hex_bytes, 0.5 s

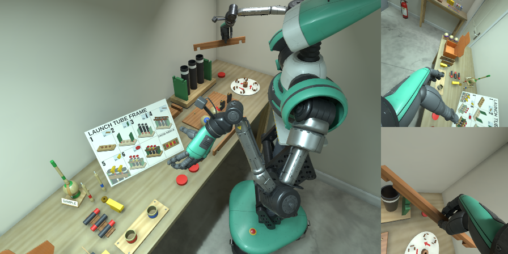R 171 735 1519, 6 100 -6, -23 7 97, 7, tips 16 36 125, 20 58 126, 4 57 126, -12 55 122, -28 53 109. L -81 605 536, -67 54 50, 30 -42 86, 96, tips 15 12 123, 21 -106 124, 4 -106 125, -13 -107 122, -28 -104 102. Base. Camera 1057, -5 70 71, 100 6 0

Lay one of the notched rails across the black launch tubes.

800800800800800800FFF8008008008008008008008008008008008008008008008008008008008008000008008008008008008008008008008008008008008008006B769D972
